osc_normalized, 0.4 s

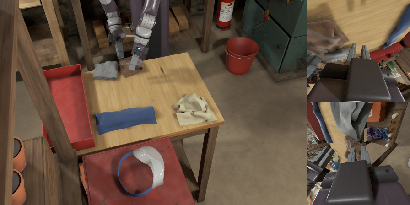R 374 -281 833, 73 -2 -68, -68 -10 -73, 18. L 531 -248 881, 28 -43 -86, 88 -25 41, 18. Base. Camera 1671 -406 1874, -66 15 -74, 25 97 -3

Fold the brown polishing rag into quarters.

[-0.171, 0.005, 0.069, 0.038, 0.200, -0.001, 0.61, 0.000, 0.000, 0.000, 0.000, 0.000, 0.000, 0.61, 0.000, 0.000, 0.000]
